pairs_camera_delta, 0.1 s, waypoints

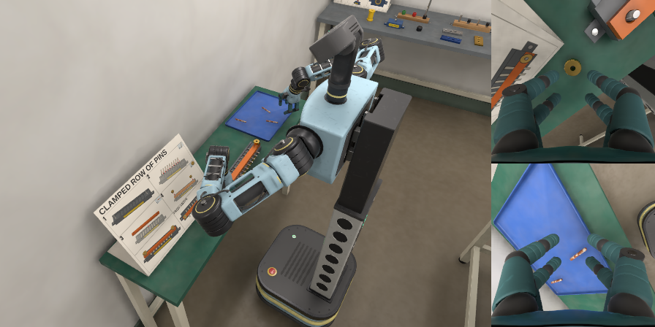R 198 -276 1724, -19 44 88, 42 84 -34, 36, tips 19 -26 131, 19 26 131, -19 26 131, -19 -26 131. L -93 125 1387, 0 70 72, 96 -19 19, 36, tips 19 26 131, 19 -26 131, -19 -26 131, -19 26 131. Base. Camera 1134, 1 -70 -72

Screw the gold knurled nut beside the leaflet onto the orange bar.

R: position x=+0 y=+0 z=+0 rotation rx=-0.1 ry=+0.2 rz=+0.3 grip=-1 index index_x=+0 index_y=+0 index_z=+0 middle middle_x=+0 middle_y=+0 middle_z=+0 ring ring_x=+0 ring_y=+0 ring_z=+0 | L: position x=+0 y=+21 z=+21 rotation rx=+0.0 ry=+0.1 rz=+0.3 grip=-1 index index_x=+0 index_y=+0 index_z=+0 middle middle_x=+0 middle_y=+0 middle_z=+0 ring ring_x=+0 ring_y=+0 ring_z=+0 | base forward=+0 left=+0 turn_left=+0.0
